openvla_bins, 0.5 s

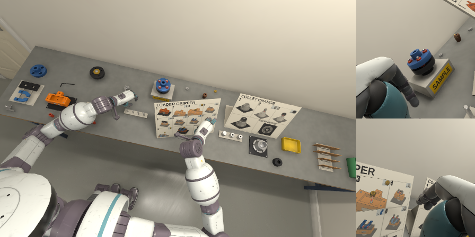R 148 62 987, 12 10 99, 67 -74 -1, 119, tips 21 -14 152, 30 130 154, 6 130 155. L -303 -114 1124, 9 13 99, -67 74 -4, 12, tips 21 -34 153, 24 -78 154, 8 -55 92. Base. Camera 1169, 11 -35 -93

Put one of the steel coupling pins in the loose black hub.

128 128 128 128 128 128 255 128 128 128 128 128 128 128 128 128 161 163 131 127 137 146 27 128 130 129 127 123 129 128 128 129 128 128 128
